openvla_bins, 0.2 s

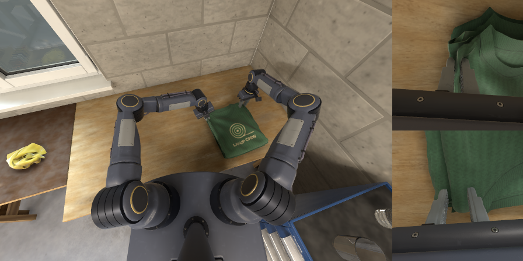R 303 -168 929, -5 50 86, -93 30 -23, 28. L 71 -81 905, 27 36 89, 89 -45 -9, 8. Base. Head -2 61. Camera 1578, 0 -48 -88

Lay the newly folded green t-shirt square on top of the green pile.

128 128 129 128 128 128 65 128 128 128 128 128 128 18 128 128 128 128 128
